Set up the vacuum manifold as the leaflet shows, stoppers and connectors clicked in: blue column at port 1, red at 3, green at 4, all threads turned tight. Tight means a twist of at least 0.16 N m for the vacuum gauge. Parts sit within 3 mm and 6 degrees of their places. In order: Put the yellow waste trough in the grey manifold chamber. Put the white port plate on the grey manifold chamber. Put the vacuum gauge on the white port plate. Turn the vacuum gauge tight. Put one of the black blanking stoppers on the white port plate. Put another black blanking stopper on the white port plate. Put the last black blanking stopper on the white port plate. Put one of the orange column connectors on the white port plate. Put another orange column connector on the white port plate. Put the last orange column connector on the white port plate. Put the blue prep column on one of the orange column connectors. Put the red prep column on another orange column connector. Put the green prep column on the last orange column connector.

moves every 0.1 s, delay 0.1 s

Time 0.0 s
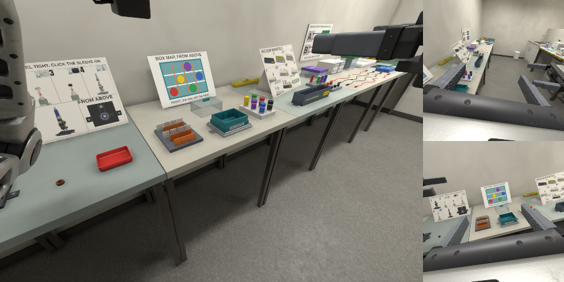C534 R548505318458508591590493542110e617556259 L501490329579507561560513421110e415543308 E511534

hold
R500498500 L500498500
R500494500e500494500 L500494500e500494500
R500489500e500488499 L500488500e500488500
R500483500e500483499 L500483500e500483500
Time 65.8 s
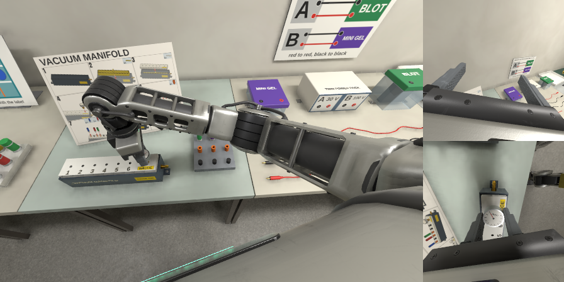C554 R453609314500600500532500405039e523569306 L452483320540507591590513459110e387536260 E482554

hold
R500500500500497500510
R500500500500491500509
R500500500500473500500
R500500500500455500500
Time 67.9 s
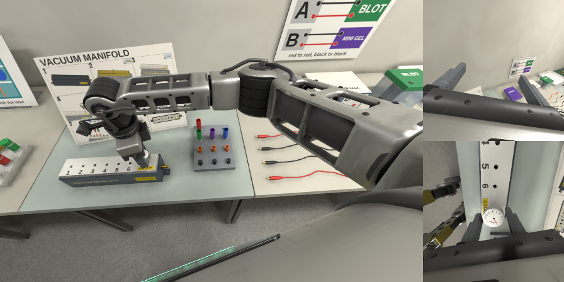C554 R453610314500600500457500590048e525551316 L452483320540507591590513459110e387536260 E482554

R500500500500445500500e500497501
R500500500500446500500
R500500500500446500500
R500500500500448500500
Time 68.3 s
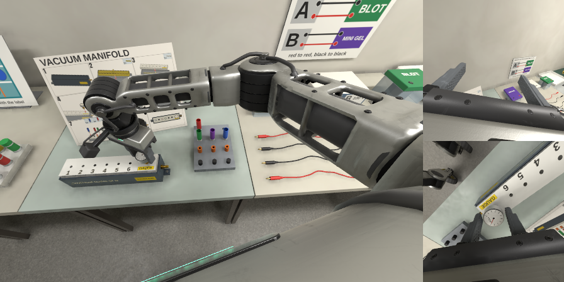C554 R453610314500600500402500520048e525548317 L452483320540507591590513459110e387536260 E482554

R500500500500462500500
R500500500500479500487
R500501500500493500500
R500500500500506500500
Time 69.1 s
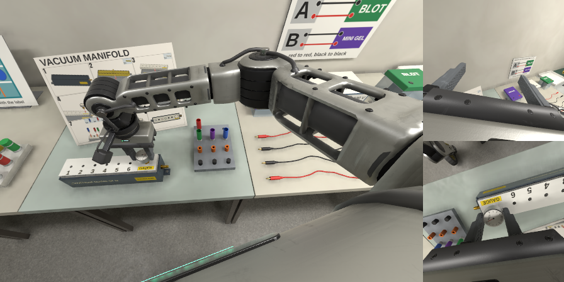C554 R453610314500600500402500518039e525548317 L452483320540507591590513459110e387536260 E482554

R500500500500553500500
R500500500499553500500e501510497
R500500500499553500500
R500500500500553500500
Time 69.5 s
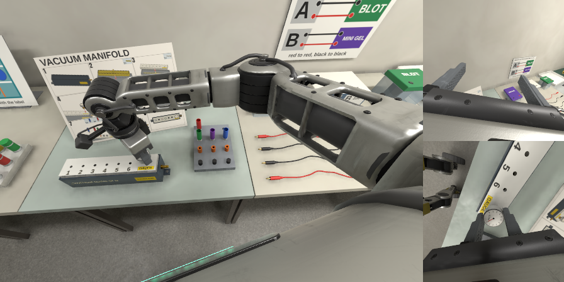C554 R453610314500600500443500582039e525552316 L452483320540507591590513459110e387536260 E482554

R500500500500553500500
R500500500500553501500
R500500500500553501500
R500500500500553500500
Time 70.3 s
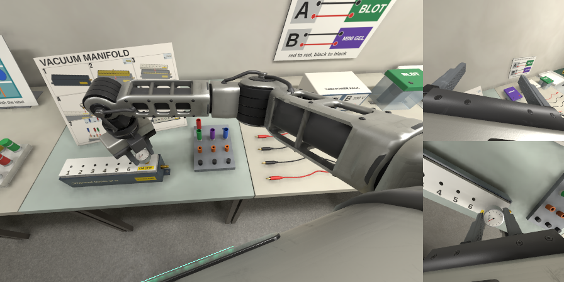C554 R453610314500600501583499555039e525559312 L452483320540507591590513459110e387536260 E482554

R500500499500553501500
R500500499500552501500
R500500500500552501500
R500500500499553501500
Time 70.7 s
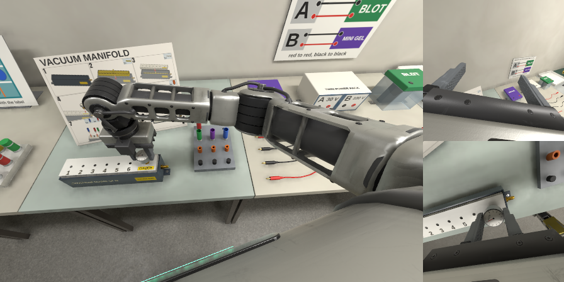C554 R453610314501600500598500480039e524563310 L452483320540507591590513459110e387536260 E482554

R500500500500553501500
R500499500500553501500e498513491
R500499500500553501500
R500499500500549500500
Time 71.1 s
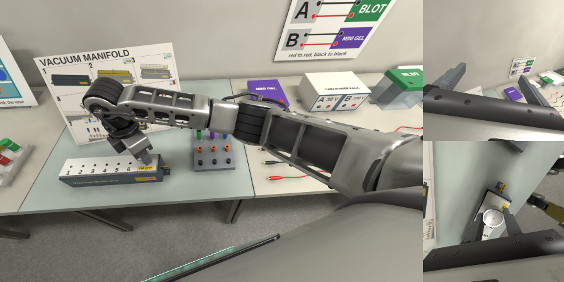C554 R453610314500600500562500422039e524566308 L452483320540507591590513459110e387536260 E482554

R500499500500531500500
hold
hold
hold
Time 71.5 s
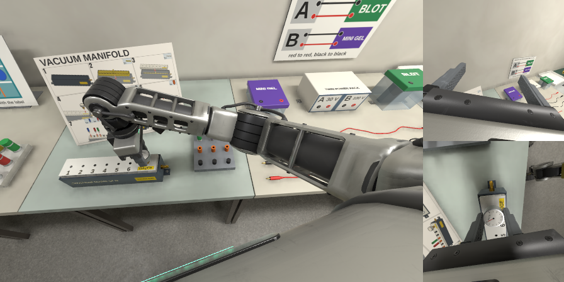C554 R453610314500600500520500402039e523569305 L452483320540507591590513459110e387536260 E482554

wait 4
R500498500500497500510
R500498500500491500509
R500499500500475500500
R501501500500458500500
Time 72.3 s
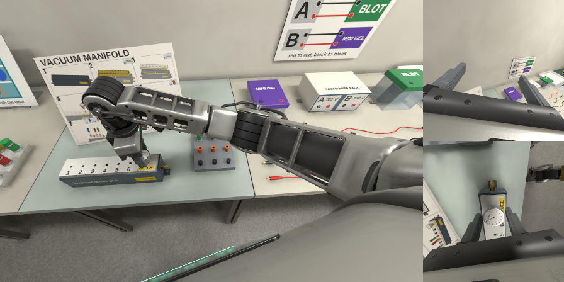C554 R453609314500600500530500405048e523568306 L452483320540507591590513459110e387536260 E482554

R500501500500450500500
R500500500500448500500
R500500500500448500500
R500500500500449500500
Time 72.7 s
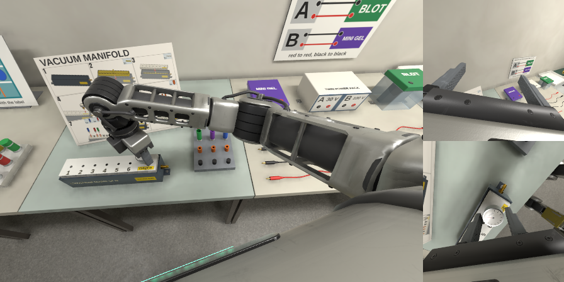C554 R453610314500600500587500450048e524563310 L452483320540507591590513459110e387536260 E482554

R500500500500449500500
R500500500500448500500e501493505
R500500500500448500500
R500499500500448500500
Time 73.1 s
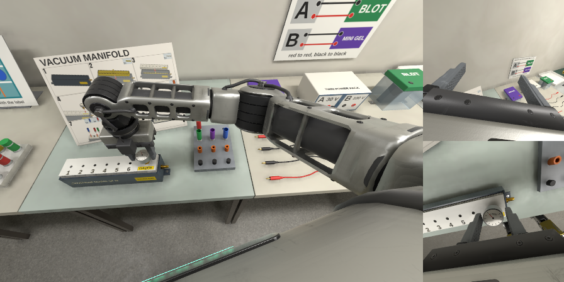C554 R453609314500600500597500525048e525559313 L452483320540507591590513459110e387536260 E482554

R500499500500448500500
R500500500500449500500
R500501500500449500500
R500500500500448500500
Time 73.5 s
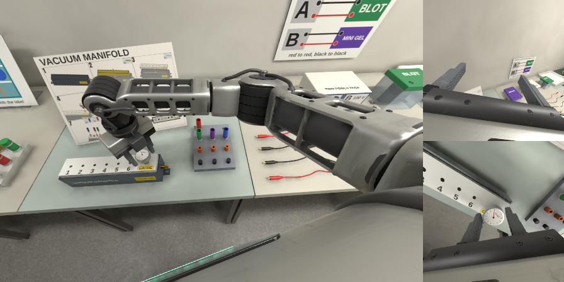C554 R453609314500600500560500580048e525555314 L452482320540507591590513459110e387536260 E482554

R500500500500448500500
R500499500500448500500
R500500500500448500500
R500500500500449500500e500496501
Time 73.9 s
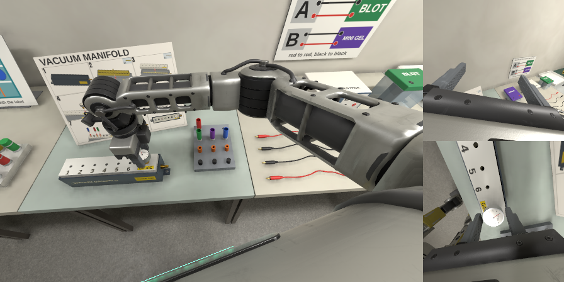C554 R453609314500600500486500599048e525552316 L452482320540507591590513459110e387536260 E482554

R500500500500449500500
R500500500500448500500
R500500500500448500500
R500500500500448500500
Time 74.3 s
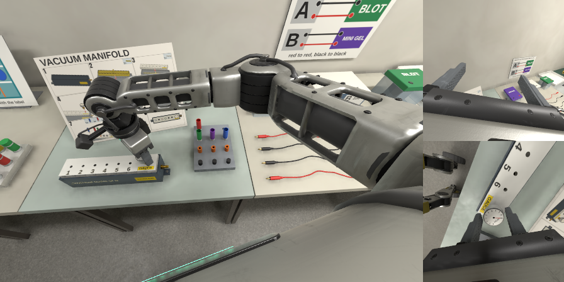C554 R453610314500600500415500553048e525549317 L452483320540507591590513459110e387536260 E482554

R500500500500448500500
R500500500500451500500
R500500500500464500500
R500501500500480499487
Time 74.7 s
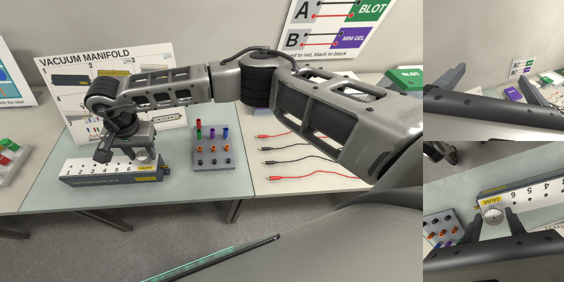C554 R453610314499600500401499489048e525547317 L452483320540507591590513459110e387536260 E482554

R500501500500494500500
R500500500500506500500
R500500500500526500500
R500500500500544500500e501508498
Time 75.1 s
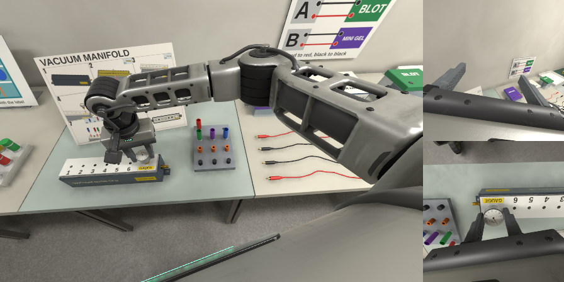C554 R453610314500600500402500481039e525546317 L452483320540507591590513459110e387536260 E482554

R500500500500552500500
R500500500500553500500
R500500500500553500500
R500500500500553500500
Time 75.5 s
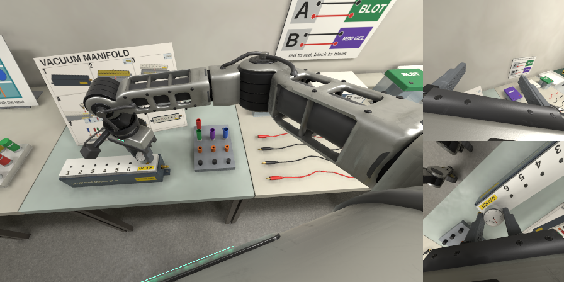C554 R453610314500600500411500545039e525549316 L452483320540507591590513459110e387536260 E482554

R500500500500553500500
R500500500500553500500
R500500500500553501500
R500500500500553501500
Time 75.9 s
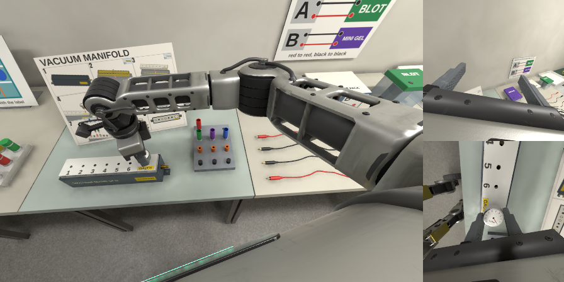C554 R453610314500600500479500598039e525552315 L452483320540507591590513459110e387536260 E482554

R500500500500553500500e501511496
R500500500500553500500
R500500500500553500500
R500500500499553500500
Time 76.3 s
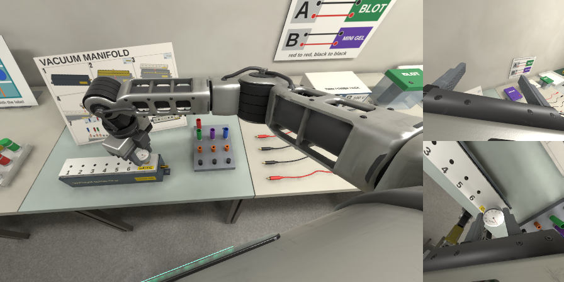C554 R453610314500600500555500583039e525556314 L452483320540507591590513459110e387536260 E482554

R500500500500553501500
R500500500500553501500
R500500500500553501500
R500500500499553500500
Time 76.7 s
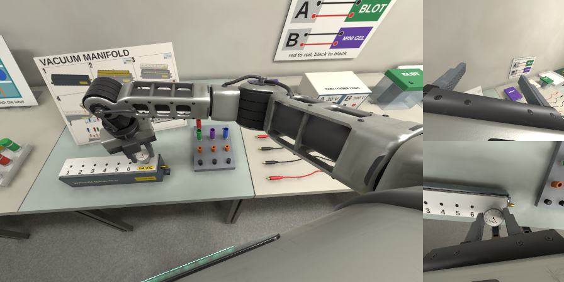C554 R453610314500600500596500529039e525559312 L452483320540507591590513459110e387536260 E482554

R500500500499553501500
R500500500500553501500e499513492
R500499500500553500500
R500499499500554500500
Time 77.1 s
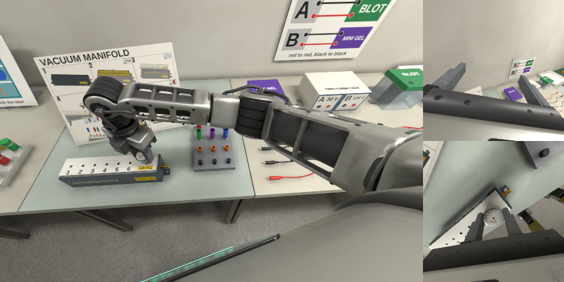C554 R453610314500600500588500452039e524564310 L452483320540507591590513459110e387536260 E482554

R500499500500554500500
R500499500500549500500
R500499500500530500500
R500499500500511500500
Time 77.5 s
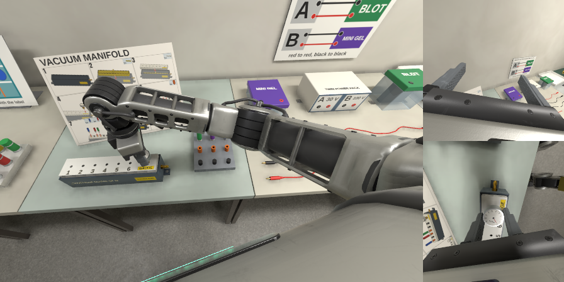C554 R453610314500600500523500403039e523569306 L452483320540507591590513459110e387536260 E482554

hold
hold
R500499500500497500510
R500499500500491500509
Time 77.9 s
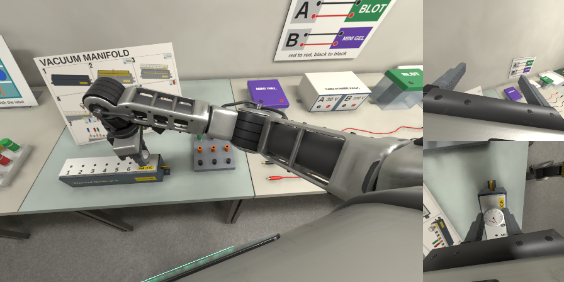C554 R453610314500600500519500402039e523568306 L452483320540507591590513459110e387536260 E482554

R501500500500474500500
R501501500500457500500
R500500500500449500500
R500500499500448500500
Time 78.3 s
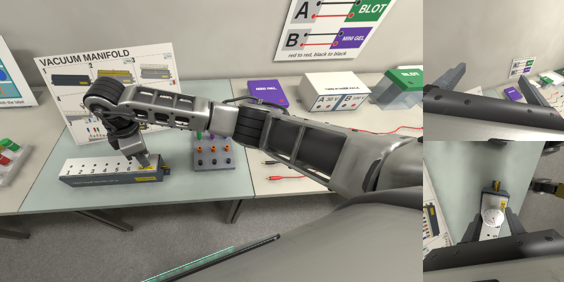C554 R453610314500600500553500415048e524566308 L452483320540507591590513459110e387536260 E482554

R500500500500447500500e501492506
R500500500500447500500
R500500500500448500500
R500500500500448500500
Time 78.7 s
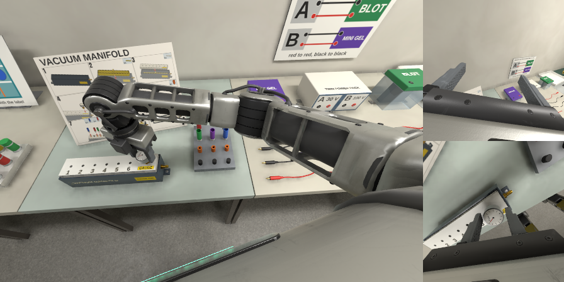C554 R453610314500600500599500488048e525561312 L452483320540507591590513459110e387536260 E482554

R500500500500447500500
R500500500500447500500
R500500500500447500500
R500500500500448500500
